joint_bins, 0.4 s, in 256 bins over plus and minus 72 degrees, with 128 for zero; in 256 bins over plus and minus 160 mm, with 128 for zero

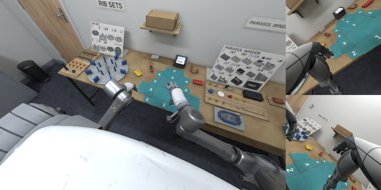R joints 26 36 -70 131 -27 -62 67, 489 5 181, 49 29 -82, 70 42 57, 104, tips 9 -10 133, 25 112 135, 7 113 135, -11 113 131. L joints -4 15 -21 144 -2 -100 25, 426 235 121, 0 0 -100, -100 0 0, 104, tips 9 10 133, 25 -112 135, 6 -113 135, -11 -113 131. Torso joints 758. Base. Head 22 56. Camera 119 27 679, 52 21 -83, 38 -93 0

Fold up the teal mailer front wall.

127 128 128 127 127 129 128 255 128 128 128 128 128 128 128 128 128 128 128 128 127 128 128 127 128 130 128 255 128 128 128 128 128 128 128 128 128 128 128 128 98 128 128 128 128 128
